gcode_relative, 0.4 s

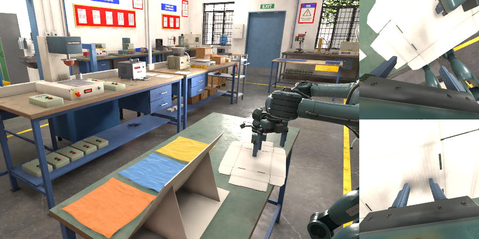R 505 -80 17, 0 0 -100, 17 -99 0, 50. L 404 72 144, 0 0 -100, -66 -75 0, 110. Base. Camera 214 1141 621, 50 -80 -33, -84 -54 1

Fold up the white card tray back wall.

T2 G91 G1 X-12.9 Y-10.6 Z-32.9 A0.1 B0.0 C-15.0 S110.0
